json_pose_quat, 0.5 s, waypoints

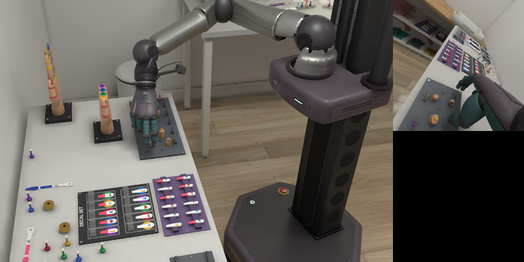R 537 -88 812, 0 1 -100, 43 90 0, 65, tips 15 9 124, 23 87 125, 6 90 125, -10 40 66, -22 39 60. Base. Camera 922 966 1629, -37 -72 -58, -90 44 1
{"arm": {"position": [0.537, -0.088, 0.812], "rotation": [0.001, -0.223, -0.975, -0.002], "gripper": 0.065, "thumb": [0.015, 0.009, 0.124], "index": [0.023, 0.087, 0.125], "middle": [0.006, 0.090, 0.125], "ring": [-0.010, 0.040, 0.066], "little": [-0.022, 0.039, 0.060]}, "base": [0.000, 0.000, 0.000]}

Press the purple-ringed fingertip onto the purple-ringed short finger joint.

{"arm": {"gripper": 0.023, "thumb": [0.015, 0.030, 0.125], "index": [0.023, 0.064, 0.126], "middle": [0.006, 0.066, 0.125]}}
